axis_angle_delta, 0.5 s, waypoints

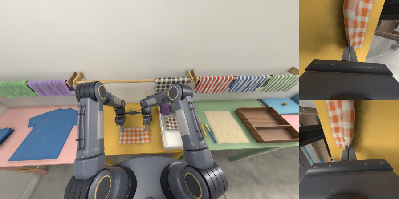R 402 2 44, -49 1 -87, 87 -1 -49, 3. L 404 194 44, -49 1 -87, -87 1 49, 3. Base. Head -3 49. Camera 52 -3 803, 66 -3 -75, -5 -100 0

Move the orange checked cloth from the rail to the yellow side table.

right position: 1.8 -0.1 -1.9; rotation: -0.03 1.00 0.01 4.1; gripper: 0.3
left position: 1.8 0.0 -1.9; rotation: -0.07 1.00 0.00 4.0; gripper: 0.3
base: 0.0 0.0 0.0
head: -0.1 0.0
